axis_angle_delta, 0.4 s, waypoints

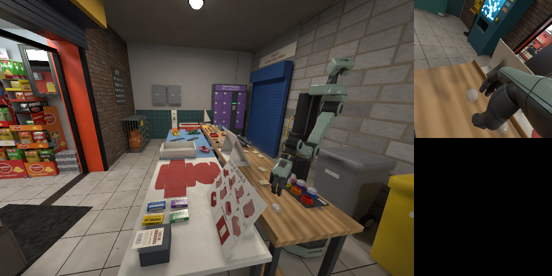R 467 -630 92, -1 2 -100, 52 -85 -2, 57, tips 19 18 148, 31 94 150, 8 94 150, -13 49 79. Base. Camera 1046 -1124 565, -95 14 -28, 14 99 2

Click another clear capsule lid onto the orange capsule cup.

position: 2.7 -3.0 -1.7; rotation: -0.74 -0.29 0.60 1.2; gripper: 5.7; thumb: 0.0 0.0 0.0; index: 0.0 0.0 0.0; middle: 0.0 -0.1 0.0; ring: 0.0 0.0 0.0
base: 0.0 0.0 0.0
